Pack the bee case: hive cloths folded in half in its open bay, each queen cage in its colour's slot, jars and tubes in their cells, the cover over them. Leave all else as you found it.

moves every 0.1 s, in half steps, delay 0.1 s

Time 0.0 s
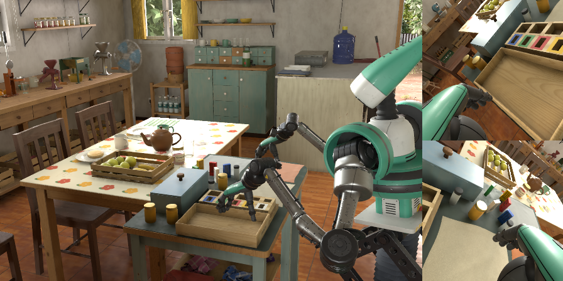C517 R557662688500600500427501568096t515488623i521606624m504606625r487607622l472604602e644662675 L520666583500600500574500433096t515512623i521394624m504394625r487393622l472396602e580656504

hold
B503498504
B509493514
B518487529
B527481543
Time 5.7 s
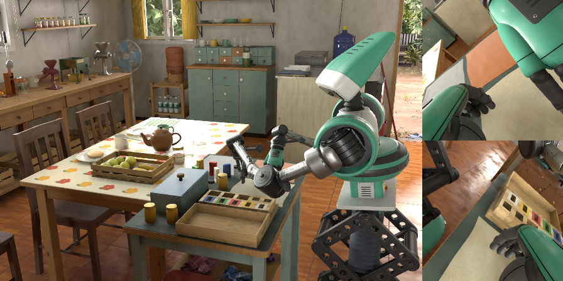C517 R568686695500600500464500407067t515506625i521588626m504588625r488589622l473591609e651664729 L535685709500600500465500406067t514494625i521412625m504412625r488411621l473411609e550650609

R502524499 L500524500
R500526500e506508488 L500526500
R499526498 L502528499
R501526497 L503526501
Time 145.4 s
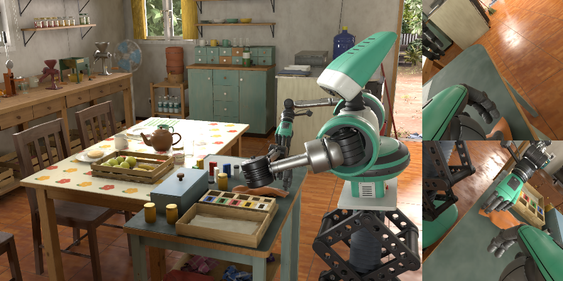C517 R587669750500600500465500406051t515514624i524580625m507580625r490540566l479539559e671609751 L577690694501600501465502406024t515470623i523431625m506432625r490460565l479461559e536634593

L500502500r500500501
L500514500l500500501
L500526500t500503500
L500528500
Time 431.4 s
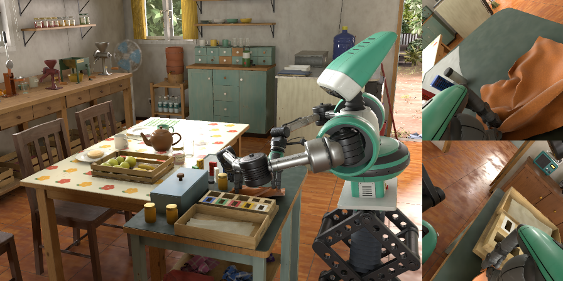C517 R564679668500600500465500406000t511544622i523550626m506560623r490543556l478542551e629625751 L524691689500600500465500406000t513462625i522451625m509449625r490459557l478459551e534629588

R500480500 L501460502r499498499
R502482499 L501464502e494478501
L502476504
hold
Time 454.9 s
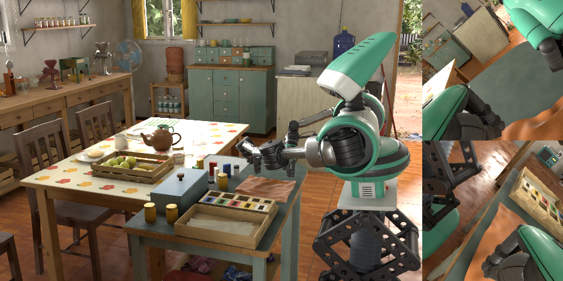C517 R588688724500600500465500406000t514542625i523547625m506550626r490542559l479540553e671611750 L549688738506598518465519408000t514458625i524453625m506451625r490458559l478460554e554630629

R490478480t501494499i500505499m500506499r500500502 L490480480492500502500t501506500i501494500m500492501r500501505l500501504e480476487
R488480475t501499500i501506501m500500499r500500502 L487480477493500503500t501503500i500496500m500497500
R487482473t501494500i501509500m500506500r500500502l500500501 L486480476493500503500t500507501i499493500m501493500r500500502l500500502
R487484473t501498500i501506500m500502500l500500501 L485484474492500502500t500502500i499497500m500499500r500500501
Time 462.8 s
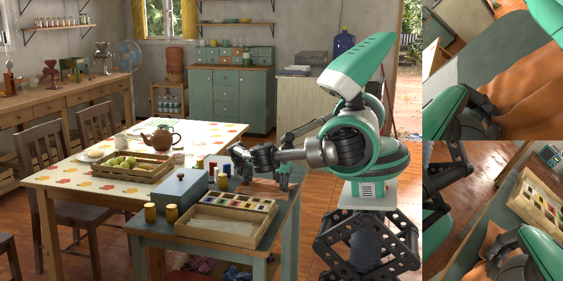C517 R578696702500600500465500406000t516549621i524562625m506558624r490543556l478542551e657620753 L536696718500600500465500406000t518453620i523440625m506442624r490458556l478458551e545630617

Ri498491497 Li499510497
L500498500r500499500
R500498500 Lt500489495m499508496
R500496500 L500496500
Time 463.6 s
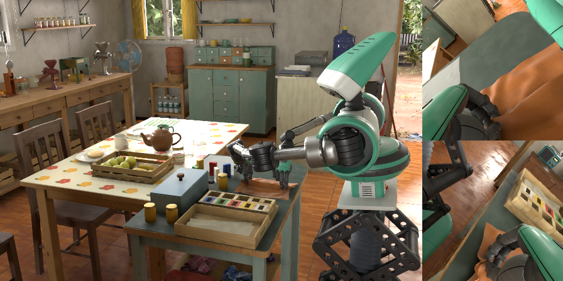C517 R578692702500600500465500406000t516548620i524561624m506557624r490543556l478542551e658619753 L536692718500600500465500406000t518453621i524440625m506445623r490457556l478458551e544628616

R502462499 L500460500
R500462500 L500462500
R500476500 L500476500
hold
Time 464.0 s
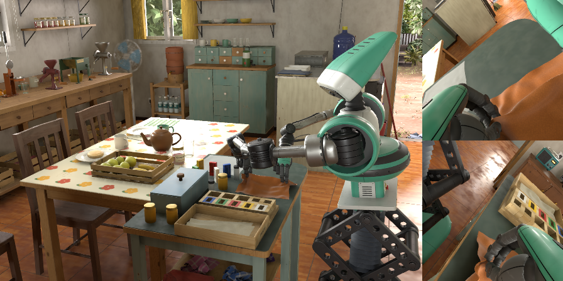C517 R578685702500600500465500406000t516548620i524561624m506557624r490543556l478542551e660617753 L535685718500600500465500406000t518453621i524440625m506445623r490457556l478458551e542625616

hold
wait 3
R499500498
hold
hold
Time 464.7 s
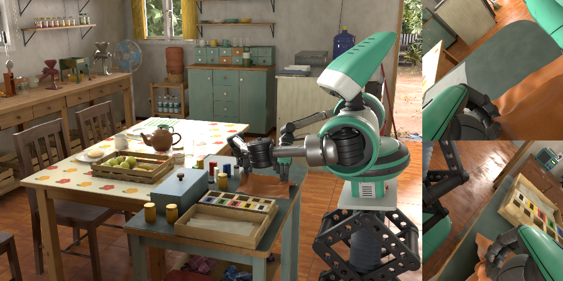C517 R578685702500600500465500406000t516548620i524561624m506557624r490543556l478542551e659617753 L536685718500600500465500406000t518453621i524440625m506445623r490457556l478458551e542625616

hold
R499482498 L499482498
R499466498 L499466498
R501456497 L498454496
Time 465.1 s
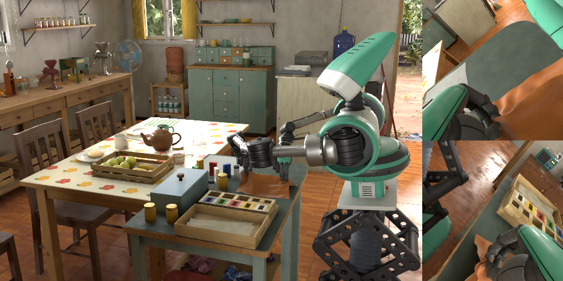C517 R578682702500600500465500406000t516548620i524561624m506557624r490543556l478542551e660616753 L535682718500600500465500406000t518453621i524440625m506445623r490457556l478458551e542623615

R501454497 L498454496e491472495
R500452496 L497452495e490470494
R498450492 L496450491e490472489
R496448487 L495448485e488474484
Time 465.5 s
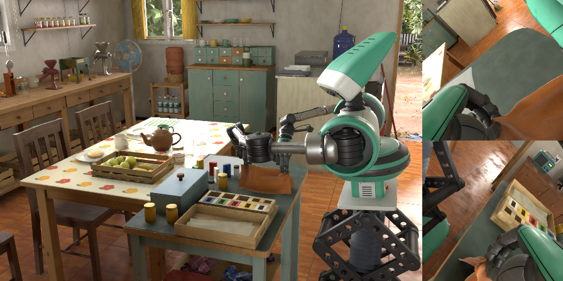C517 R578672701500600500465500406000t516548620i524561624m506557624r490543556l478542551e661614753 L535672717500600500465500406000t518453621i524440625m506445623r490457556l478458551e540618613

R495450480 L492448479
R491458473 L490458474
R490466469 L491466471
R487476464 L488476466
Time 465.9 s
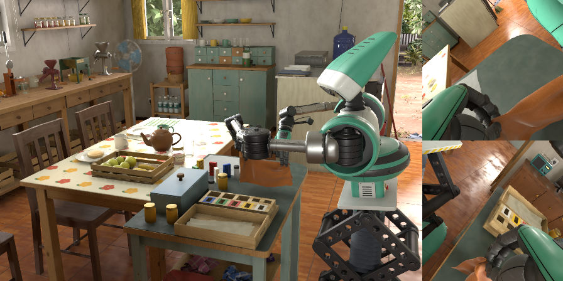C517 R576663696500600500465500406000t516548620i524561624m506557624r490543556l478542551e657614754 L533663712500600501465501406000t518453621i524440625m506445623r490457556l478458551e537614608

R485482460 L485480460
R484486459e461502503 L484488457
R485490460e463500502 L484492459
R491496473 L490496474
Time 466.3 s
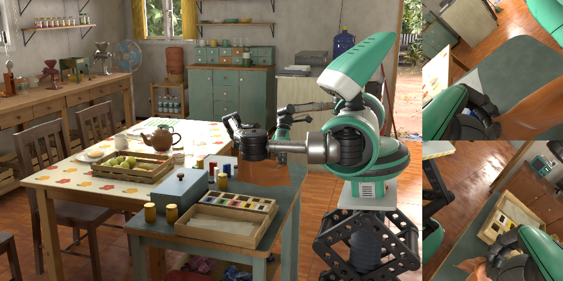C517 R573660688500600500465500406000t516548620i524561624m506557624r490543556l478542551e650615754 L530660704500600501465501406000t518453621i524440625m506445623r490457556l478458551e534613600

L497498490
hold
hold
hold
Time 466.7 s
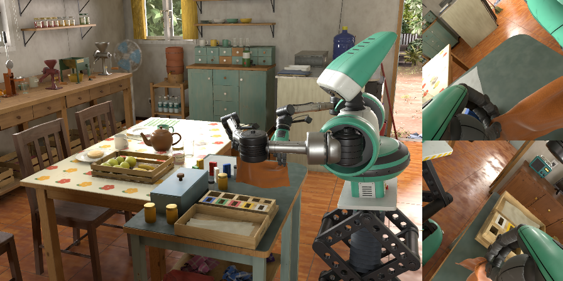C517 R572660687500600500465500406000t516548620i524561624m506557624r490543556l478542551e649615754 L530660703500600500465500406000t518453621i524441625m506445623r490457556l478458551e534613599

hold
hold
hold
hold
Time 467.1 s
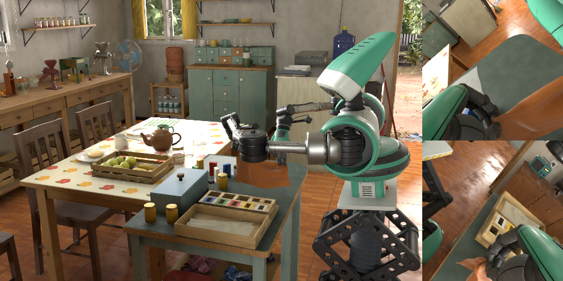C517 R572660686500600500465500406000t516548620i524561624m506557624r490543556l478542551e649615754 L530660703500600500465500406000t518453621i524440625m506445623r490457556l478458551e534613599

hold
hold
hold
hold
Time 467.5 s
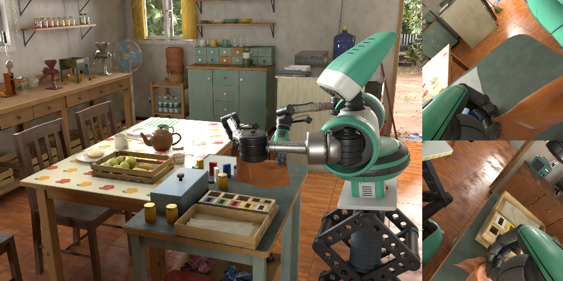C517 R572660686500600500465500406000t516548620i524561624m506557624r490543556l478542551e649615754 L530660703500600500465500406000t518453621i524440625m506445623r490457556l478458551e534613599

hold
hold
hold
hold
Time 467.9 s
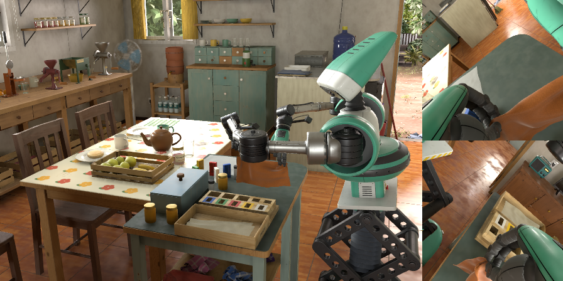C517 R572660687500600500465500406000t516548620i524561624m506557624r490543556l478542551e649615754 L530660703500600500465500406000t518453621i524441625m506445623r490457556l478458551e534613599

hold
hold
hold
hold
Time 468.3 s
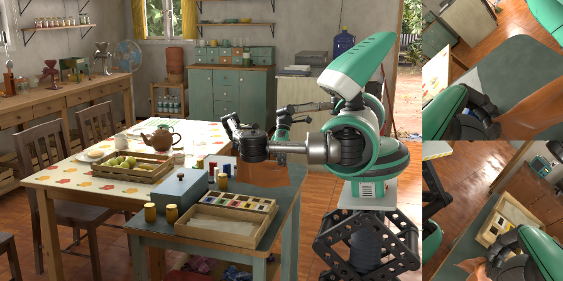C517 R572660686500600500465500406000t516548620i524561624m506557624r490543556l478542551e649615754 L530660703500600500465500406000t518453621i524440625m506445623r490457556l478458551e534613599

hold
hold
hold
hold
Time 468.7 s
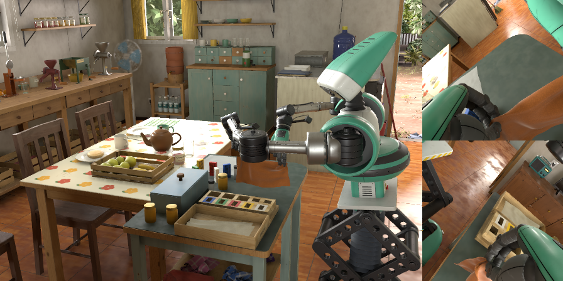C517 R572660686500600500465500406000t516548620i524561624m506557624r490543556l478542551e649615754 L530660703500600500465500406000t518453621i524440625m506445623r490457556l478458551e534613599

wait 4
R495500485 L494502483
R491504467 L489504468
R487506455 L485506456
R485506456 L485506456e492498460
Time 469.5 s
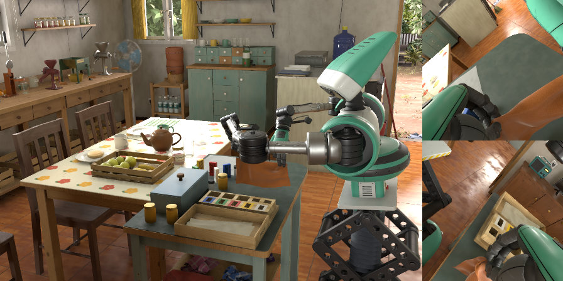C517 R571661682500600500465500406000t516548620i524561624m506557624r490543556l478542551e644616754 L528660699500600500465500406000t518453621i524440625m506445623r490457556l478458551e532614593

R484506457501500502500 L485508456
R484508457 L484508457
R481510456 L481508456
R478510455 L478510455
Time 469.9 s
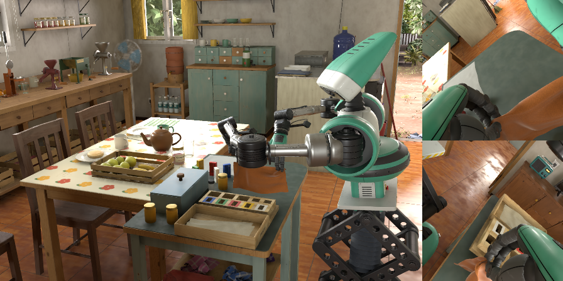C517 R568662673500600500465500406000t516548620i524561624m506557624r490543556l478542551e634619753 L525662690500600501465501406000t518453621i524440625m506445623r490457556l478458551e531614585

R476512456e449506487 L476512456
R476514456 L475514457
R475516457 L475516457
R474518455 L475518457
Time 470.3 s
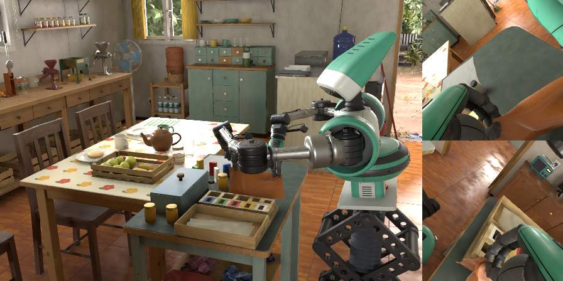C517 R563665664500600500465500406000t516548620i524561624m506557624r490543556l478542551e623621749 L520665680500600500465501406000t518453621i524441625m506445623r490457556l478458551e531616577

R472518456 L472518456e502504468
R470520457 L470520457e503504470
R469520455 L467520456e504506471
R469518455 L467520456
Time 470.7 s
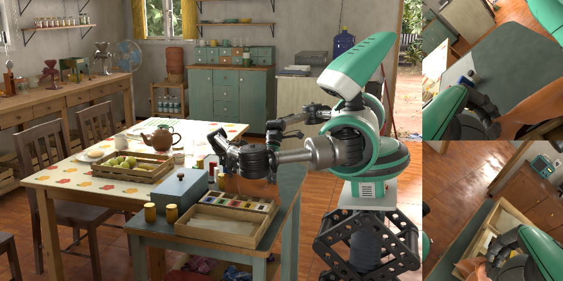C517 R557669655500600500465501406000t516548620i524561624m506557624r490543556l478542551e612624744 L514669671500600500465500406000t518453621i524441625m506445623r490457556l478458551e532618571

R467516456 L467518456
R467518456 L467518456
R465518455 L465516455
R465516455 L465514455
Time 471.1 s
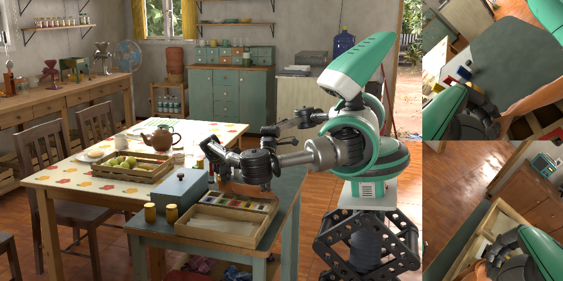C517 R550673646500600500465500406000t516548620i524561624m506557624r490543556l478542551e602627737 L507673662500600500465500406000t518453621i524441625m506445623r490457556l478458551e533620566

R467514454 L467514454
R468512453e459502462 L467514454
R468510451 L468510453e504498480
R469506450 L470508452e507496477
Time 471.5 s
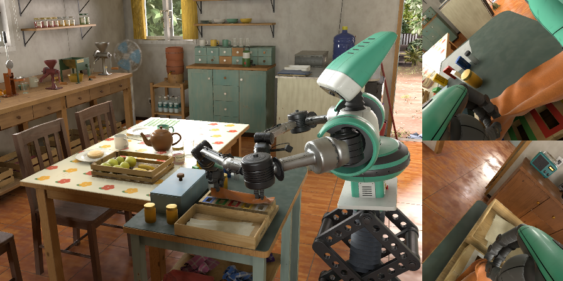C517 R543676636500600501465501406000t516548620i524561624m506557624r490543556l478542551e594628728 L500676652500600500465500406000t518453621i524441625m506445623r490457556l478458551e534621561

R473504449 L472504451e507498477
R475506448 L475506448e508502476
R477504447 L477506447e508500476
R479502448 L477502449
